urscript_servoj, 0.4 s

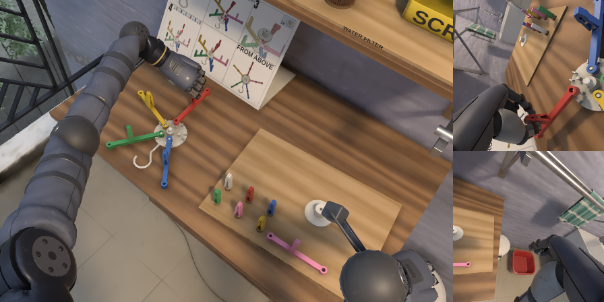R joints 93 13 -74 93 -122 98 -106, 561 29 282, 0 0 -100, 100 0 0, 96, tips 15 -12 123, 21 106 124, 4 106 125, -13 107 122, -28 104 102. L joints 34 62 7 37 88 -86 -120, 492 690 84, 44 17 -88, -45 89 -6, 1, tips 21 -33 125, 22 -61 126, 6 -38 69, -10 -40 66, -21 -39 60. Torso joints 685. Camera 226 -43 957, 26 49 -83, 91 -40 4
servoj([1.6316, 0.2200, -1.2995, 1.6317, -2.1374, 1.7117, -1.8498]) # right
rq_move(0) # right
set_thumb([0.015, -0.012, 0.123]) # right
set_index([0.021, 0.106, 0.124]) # right
set_middle([0.004, 0.106, 0.125]) # right
set_ring([-0.013, 0.107, 0.122]) # right
set_little([-0.028, 0.104, 0.102]) # right
servoj([0.5990, 1.0781, 0.1257, 0.6405, 1.5360, -1.5049, -2.0902]) # left
rq_move(252) # left
set_thumb([0.021, -0.033, 0.125]) # left
set_index([0.022, -0.061, 0.126]) # left
set_middle([0.006, -0.038, 0.069]) # left
set_ring([-0.010, -0.040, 0.066]) # left
set_little([-0.021, -0.039, 0.060]) # left
set_torso([0.685])

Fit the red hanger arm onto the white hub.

servoj([0.5928, 1.0690, 0.1067, 0.6510, 1.5119, -1.4865, -2.1012]) # left
rq_move(253) # left
set_thumb([0.022, -0.038, 0.124]) # left
set_index([0.021, -0.057, 0.125]) # left
set_middle([0.006, -0.037, 0.070]) # left
set_ring([-0.010, -0.039, 0.066]) # left
